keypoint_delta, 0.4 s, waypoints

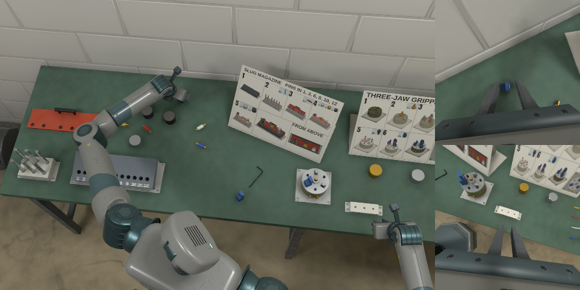R 486 1667 450, -2 91 42, 100 0 4, 20. L -249 1795 1064, 19 91 37, 89 0 -45, 46. Base. Camera 1846, -5 91 42, 100 5 0

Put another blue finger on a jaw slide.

R500500500 L500503499464500518535500482 B500500500
